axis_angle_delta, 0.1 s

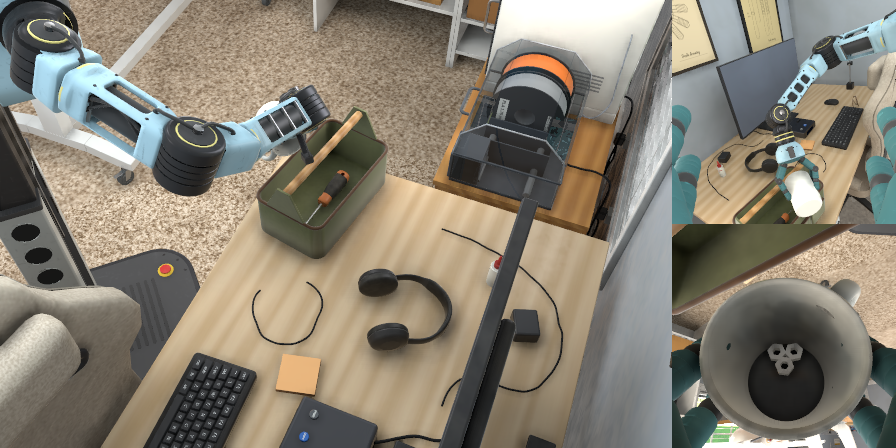R 459 -159 212, -4 62 -79, -100 -6 0, 68, tips 19 -41 130, 19 43 131, -19 42 131, -19 -40 131. L 502 118 580, -20 -98 -7, -96 21 -18, 112, tips 19 66 131, 19 -66 131, -19 -66 131, -19 66 131. Camera 156 -1197 1298, 23 56 -80, 93 -38 0

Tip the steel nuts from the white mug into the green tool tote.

right position: 0.1 -0.8 0.7; rotation: 1.00 0.05 0.00 10.2; gripper: 5.3; thumb: 0.0 3.0 -0.6; index: 0.0 -4.8 -1.4; middle: 0.0 -4.6 -1.4; ring: 0.0 4.5 -1.5
left position: -0.1 0.0 0.0; rotation: 0.73 -0.68 -0.04 0.1
